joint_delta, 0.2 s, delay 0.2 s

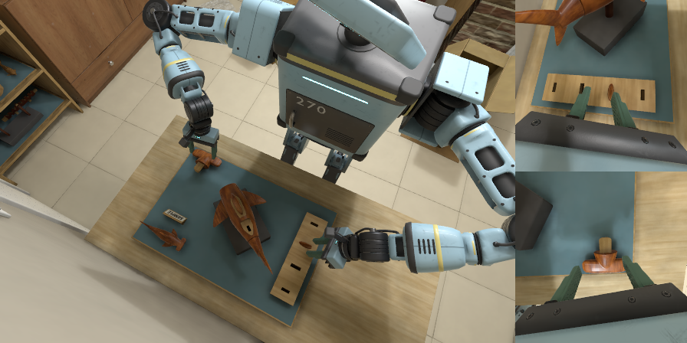R joints 43 85 -62 140 -126 68 49, 283 -349 112, 21 1 -98, 20 -98 3, 74. L joints 106 50 -126 116 -93 25 -36, 405 141 125, 15 -56 -81, -97 7 -23, 38. Torso joints 505. Base. Camera 625 60 1030, -37 -20 -91, -48 88 0

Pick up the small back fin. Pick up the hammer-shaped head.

R463510479489430452610500 L508447499470572598570500 B500500500
